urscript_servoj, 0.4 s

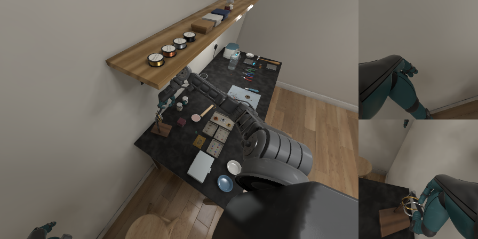R joints 4 54 14 99 88 -85 -52, 474 -442 231, 5 5 -100, 56 83 7, 10, tips 18 29 107, 18 65 108, 7 43 74, -10 40 65. L joints 36 48 -43 127 30 -91 57, 494 194 228, 1 1 -100, -100 -6 -1, 96, tips 15 12 123, 21 -106 124, 4 -106 125, -13 -107 122. Torso joints 459. Base. Head -63 55. Camera 193 -64 773, 26 -51 -82, -89 -46 0
servoj([0.0724, 0.9424, 0.2456, 1.7273, 1.5305, -1.4914, -0.9109]) # right
rq_move(228) # right
set_thumb([0.018, 0.029, 0.107]) # right
set_index([0.018, 0.065, 0.108]) # right
set_middle([0.007, 0.043, 0.074]) # right
set_ring([-0.010, 0.040, 0.065]) # right
servoj([0.6201, 0.8415, -0.7496, 2.2168, 0.5223, -1.5815, 0.9950]) # left
rq_move(0) # left
set_thumb([0.015, 0.012, 0.123]) # left
set_index([0.021, -0.106, 0.124]) # left
set_middle([0.004, -0.106, 0.125]) # left
set_ring([-0.013, -0.107, 0.122]) # left
set_torso([0.459])
set_base([0.000, 0.000, 0.0000])
set_head([-1.0912, 0.9617])

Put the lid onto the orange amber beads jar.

servoj([0.0331, 0.9467, 0.2916, 1.7388, 1.5447, -1.5063, -0.9200]) # right
set_thumb([0.017, 0.028, 0.107]) # right
set_index([0.017, 0.065, 0.108]) # right
set_ring([-0.010, 0.040, 0.066]) # right
servoj([0.6204, 0.7665, -0.8103, 2.2389, 0.4429, -1.6457, 1.0502]) # left
set_base([0.000, 0.000, 0.0001])
